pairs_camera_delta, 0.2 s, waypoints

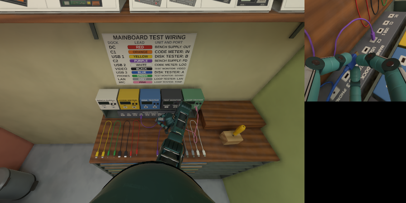R 45 135 852, -67 14 73, -27 -96 -7, 12, tips 0 -16 152, 9 5 150, -15 9 152. Base. Head 0 50. Camera 837, 0 -64 -77

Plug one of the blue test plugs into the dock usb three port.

position x=+1 y=-8 z=+8 rotation rx=-1.5 ry=+7.5 rz=+15.9 grip=-12 thumb thumb_x=+0 thumb_y=+5 thumb_z=-2 index index_x=+0 index_y=+0 index_z=+0 middle middle_x=+5 middle_y=-3 middle_z=-3 | head pan=+0.0 tilt=-0.1
